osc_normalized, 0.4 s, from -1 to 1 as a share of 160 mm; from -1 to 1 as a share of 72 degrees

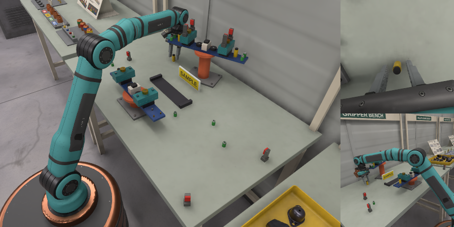R 812 373 32, -16 -7 -98, -40 92 0, 40. Base. Camera 221 -806 787, 32 67 -67, 90 -44 0

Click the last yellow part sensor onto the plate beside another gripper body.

[0.003, -0.004, -0.005, 0.000, 0.000, 0.000, 0.26, 0.000, 0.000, 0.000]
